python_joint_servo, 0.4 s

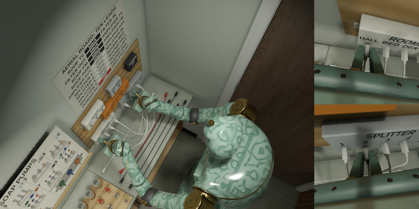R joints 48 -4 -23 95 23 -114 50, 647 -119 187, 71 -14 -69, 2 -98 22, 14. L joints 48 11 -22 101 43 -108 57, 651 173 186, 71 -3 -70, -4 -100 1, 14. Torso joints 272. Base. Camera 171 392 1593, 22 -36 -91, -87 -49 -2
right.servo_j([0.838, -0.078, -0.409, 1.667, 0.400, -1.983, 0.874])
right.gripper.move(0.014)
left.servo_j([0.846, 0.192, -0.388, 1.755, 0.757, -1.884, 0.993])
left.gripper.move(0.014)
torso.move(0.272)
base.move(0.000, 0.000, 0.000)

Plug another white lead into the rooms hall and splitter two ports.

right.servo_j([0.869, -0.066, -0.418, 1.607, 0.393, -1.929, 0.867])
right.gripper.move(0.000)
left.servo_j([0.874, 0.192, -0.399, 1.689, 0.738, -1.826, 0.967])
left.gripper.move(0.000)
